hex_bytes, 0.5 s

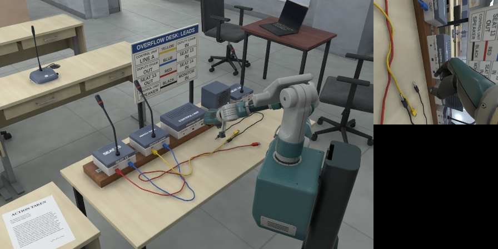R 135 1013 1539, 21 78 59, -94 0 34, 17, tips 15 24 124, 15 70 125, 6 43 74, -10 41 66, -22 39 59. Base. Camera 1128, 0 55 84, 100 0 0

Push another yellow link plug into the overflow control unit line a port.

4F7552BB1A5D7FFB0FD18800800800800800800800800800800800800800800800800800800
